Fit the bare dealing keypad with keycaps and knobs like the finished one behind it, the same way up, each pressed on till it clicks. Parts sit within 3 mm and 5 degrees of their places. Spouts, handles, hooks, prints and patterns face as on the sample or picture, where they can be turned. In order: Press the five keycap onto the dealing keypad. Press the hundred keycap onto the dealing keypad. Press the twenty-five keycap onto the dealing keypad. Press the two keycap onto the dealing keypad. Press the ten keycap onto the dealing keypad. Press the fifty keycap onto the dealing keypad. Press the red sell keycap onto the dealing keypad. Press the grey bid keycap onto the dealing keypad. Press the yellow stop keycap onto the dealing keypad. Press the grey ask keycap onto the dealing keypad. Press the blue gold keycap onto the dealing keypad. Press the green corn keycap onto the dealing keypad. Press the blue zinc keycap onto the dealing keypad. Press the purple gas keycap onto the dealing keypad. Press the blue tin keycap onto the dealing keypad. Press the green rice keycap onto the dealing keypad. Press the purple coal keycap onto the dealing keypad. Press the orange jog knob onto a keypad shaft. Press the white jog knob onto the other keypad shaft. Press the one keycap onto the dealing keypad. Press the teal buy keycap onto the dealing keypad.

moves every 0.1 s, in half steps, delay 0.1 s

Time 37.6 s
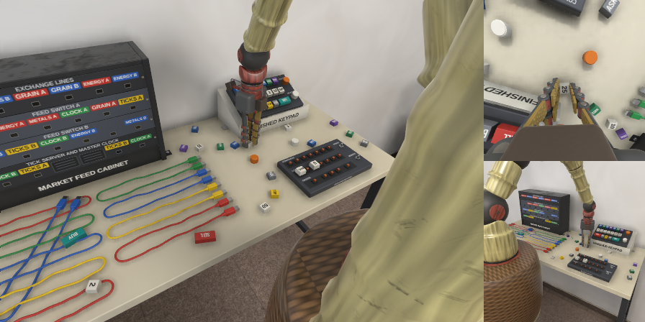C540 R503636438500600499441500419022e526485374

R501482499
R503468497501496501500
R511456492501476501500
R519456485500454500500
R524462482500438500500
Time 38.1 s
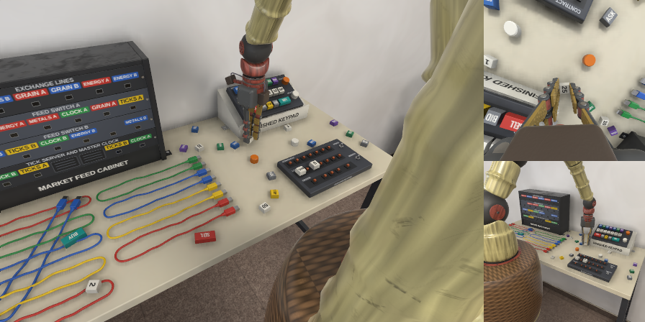C540 R505629437500600500451500413022e527481372

R527472479500430500500
R528480478500428500500
R527484479500426500500
R527486479500426500500
R527486476499426499500
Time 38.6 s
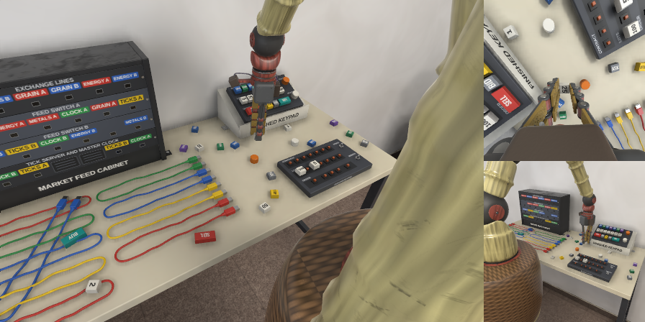C540 R511624432500600501514501401022e531474367

R527488476500426500500
R528490478500426500500
R527490479500428500500
R527490479500426500500
R526492478500426500500
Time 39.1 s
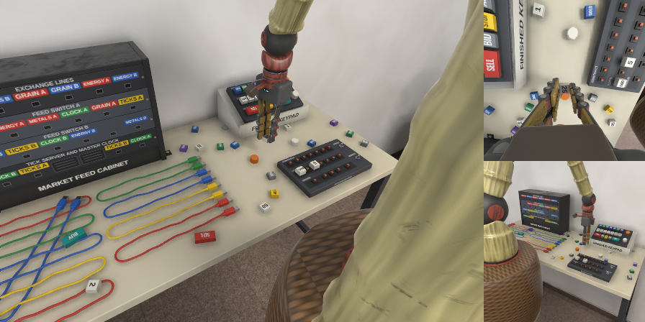C540 R518621426500600500573500432022e535470363

R526492478500426500500
R527494479500426500500
R527492479500426500500
R527494476499428499500
R527494479500428500500
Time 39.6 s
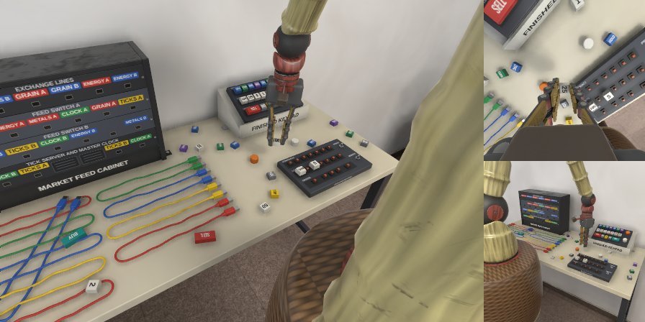C540 R525620420500600500600500494022e539467360

R527496479500426500500
R526496478500426500500
R527496476500426500500
R527496476500426500500
R527498479500426500500
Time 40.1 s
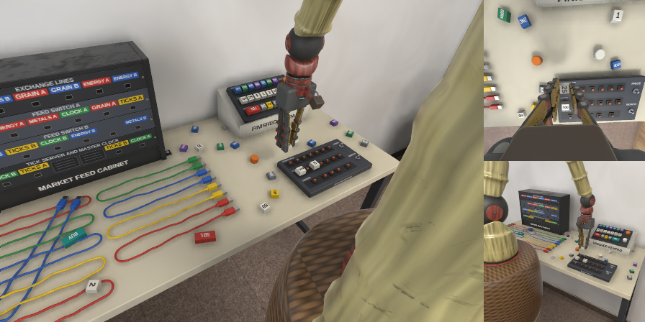C540 R531620415500600500582500558022e542464357

R526498478500426500500
R526498478500426500500
R526500478500426500500
R526500478500426500500
R526500478500426500500
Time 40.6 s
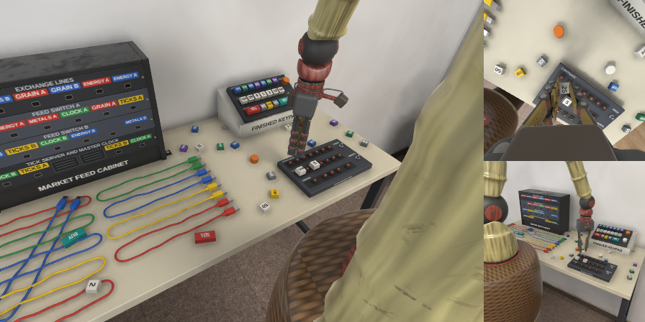C540 R538620409500600500527500596022e546463354

R527502476500428500500
R527506479500428500500
R524508482501432501500
R521510482500440500500
R516510485501456499500
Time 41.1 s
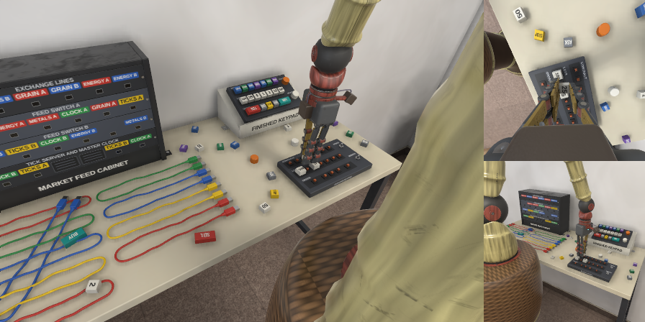C540 R545622404500600500463500593022e549462353

R509510492501474499500
R504504496500488500500
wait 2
R500498497
hold
R497502497
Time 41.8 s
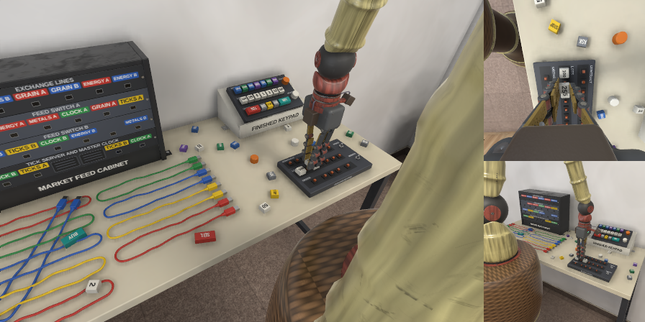C540 R546624403500600500447500585022e550463353

R494508497
R496510499
R499510499
R500510497
R501512496
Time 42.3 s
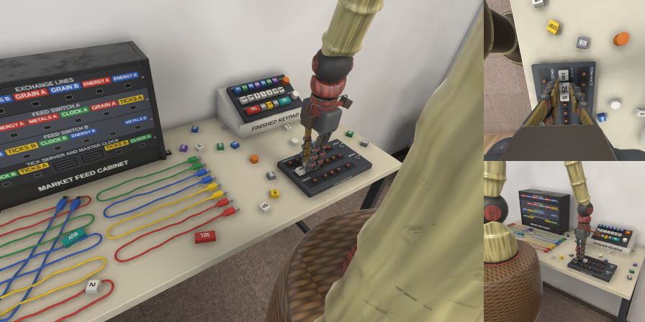C540 R545627403500600500447501585022e549465355

R501514496
R500514497
R501518496
R501520493500500500500
R501520493
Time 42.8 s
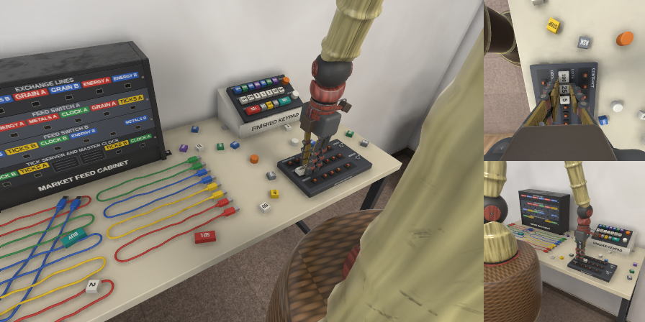C540 R545629403500600500447500585022e549466357

hold
hold
R501508496500500500510
R500500497
R500498497
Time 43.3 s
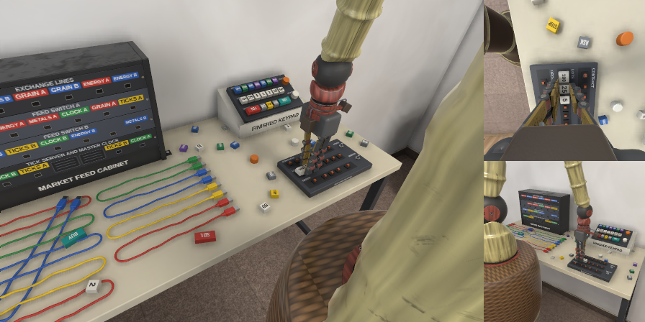C540 R545629403500600500447500585022e549466357

hold
R501494496
R501490496
R503480497
R496468496500502500504
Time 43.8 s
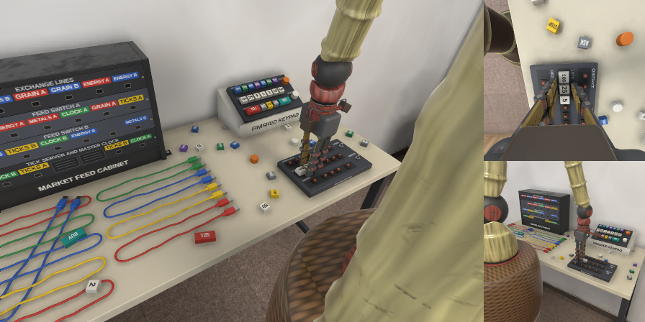C540 R545629402500600500447500585032e549466356

R469460477500516500500
R440460453500530500500
R416466434500542500500
R402476426499550501500
R396484423499552501500
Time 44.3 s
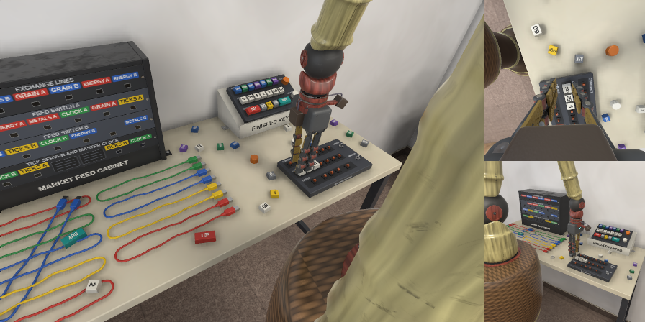C540 R534620394500600501464499593035e544459345

R396488423499552501500
R397490421499552501500
R397494421497552503500
R397494421497554503500
R397496421497554503500
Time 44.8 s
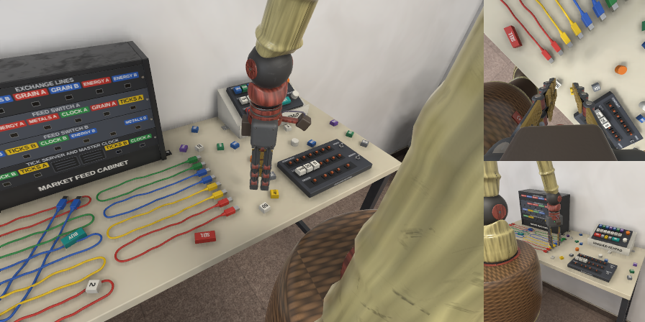C540 R506618374501600501511499599036e530455333

R396498420499552501500
R396500420499552501500
R397500421499554504500
R397500421499554504500
R397502421497552503500
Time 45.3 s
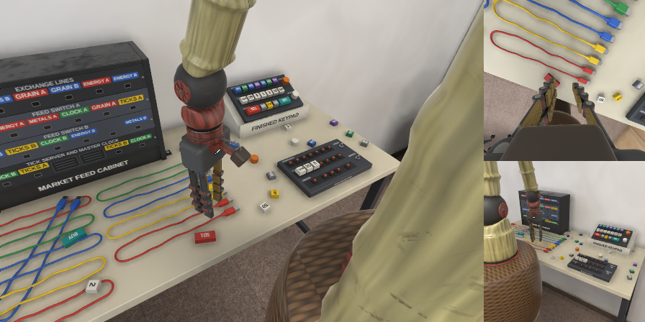C540 R479618353501600501557498582036e516455323

R396504423497552503500
R396506423497552503500
R397508421497552503500
R397512421499554501500
R399516423499552501500
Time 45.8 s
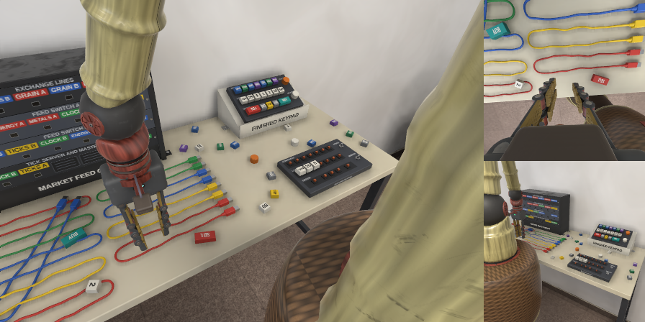C540 R451620333501600501589499547036e500460313

R407522429500548503500
R421528440499542504500
R447528460497528503500
R472524477497514503500
R490512490500506503500
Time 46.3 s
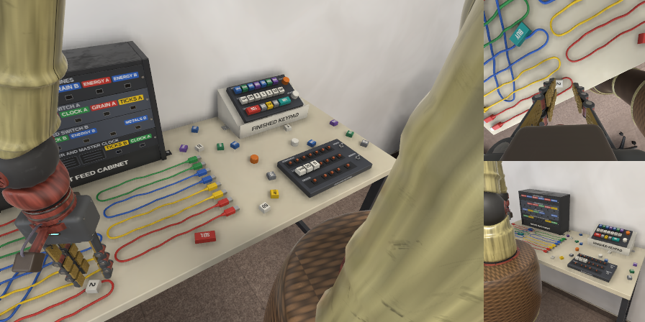C540 R429626317501600500600499509036e485469305

R500502497
hold
hold
R497508503499504501500
R496518504499508501500
